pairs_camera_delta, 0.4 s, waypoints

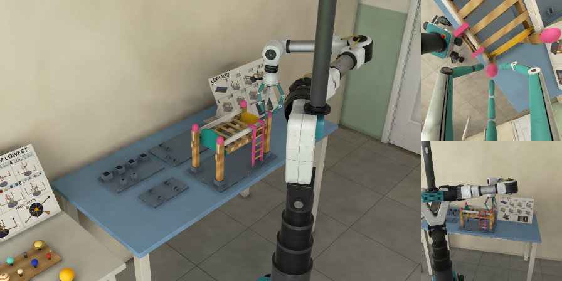R 264 -131 2248, 0 85 52, 31 -49 81, 44, tips 0 -29 200, 25 14 199, -25 14 199. Base. Camera 1296, 0 -85 -52

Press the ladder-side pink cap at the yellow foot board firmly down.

position x=+0 y=+7 z=+5 rotation rx=+0.1 ry=-0.1 rz=+0.1 grip=-1 thumb thumb_x=+0 thumb_y=+1 thumb_z=-1 index index_x=+0 index_y=+0 index_z=+0 middle middle_x=+0 middle_y=+0 middle_z=+0
